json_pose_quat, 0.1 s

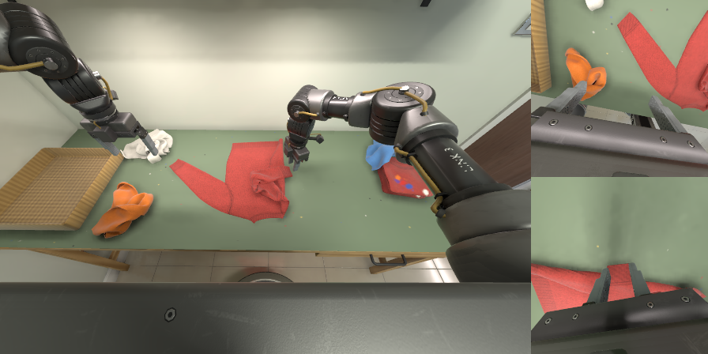R 604 -117 832, 0 0 -100, -92 -38 0, 33. L 500 400 1021, 0 0 -100, 0 -100 0, 110. Base. Head 0 54. Camera 123 0 1415, 58 0 -81, 0 -100 0
{"right": {"position": [0.604, -0.117, 0.832], "rotation": [0.001, 0.831, -0.557, -0.001], "gripper": 0.033}, "left": {"position": [0.500, 0.400, 1.021], "rotation": [0.001, -1.000, -0.002, 0.000], "gripper": 0.110}, "base": [0.000, 0.000, 0.000], "head": [0.001, 0.951]}

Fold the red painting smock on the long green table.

{"right": {"position": [0.601, -0.107, 0.817], "rotation": [0.001, 0.785, -0.620, -0.001]}, "head": [0.003, 0.950]}
